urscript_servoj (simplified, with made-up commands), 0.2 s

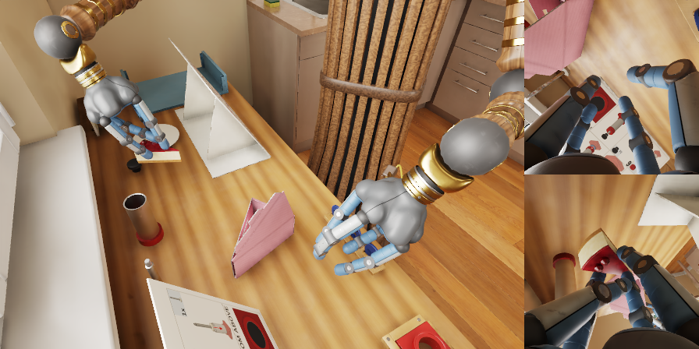R joints 71 63 -92 87 88 -86 -91, 628 -411 163, -10 42 -90, -24 87 43, 0, tips 0 27 161, 25 -1 188, -1 37 191, -26 0 188. L joints 50 23 -65 100 44 -80 -15, 707 99 124, 30 -50 -81, -71 44 -54, 70, tips 0 42 179, 27 -9 189, 0 -47 179, -32 -2 189. Torso joints 548. Base. Camera 1064 135 646, -64 -34 -69, -44 90 -4
right: servoj([1.2478, 1.1001, -1.5986, 1.5110, 1.5432, -1.5003, -1.5846])
right: rq_move(255)
right: set_thumb([0.000, 0.027, 0.161])
right: set_index([0.025, -0.001, 0.188])
right: set_middle([-0.001, 0.037, 0.191])
right: set_ring([-0.026, 0.000, 0.188])
left: servoj([0.8784, 0.4004, -1.1289, 1.7367, 0.7652, -1.3900, -0.2662])
left: rq_move(164)
left: set_thumb([0.000, 0.042, 0.179])
left: set_index([0.027, -0.009, 0.189])
left: set_middle([0.000, -0.047, 0.179])
left: set_ring([-0.032, -0.002, 0.189])
set_torso([0.548])
set_base([0.000, 0.000, 0.0000])

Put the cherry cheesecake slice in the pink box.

right: servoj([1.2332, 1.0752, -1.5865, 1.5693, 1.5102, -1.4328, -1.3788])
right: set_thumb([0.000, 0.030, 0.159])
right: set_index([0.014, -0.001, 0.184])
right: set_middle([-0.001, 0.032, 0.190])
right: set_ring([-0.013, 0.000, 0.184])
left: servoj([0.8793, 0.3988, -1.1296, 1.7351, 0.7645, -1.3879, -0.2685])
left: set_index([0.027, -0.010, 0.189])
left: set_ring([-0.032, -0.002, 0.190])
set_torso([0.550])
set_base([0.000, 0.000, -0.0002])
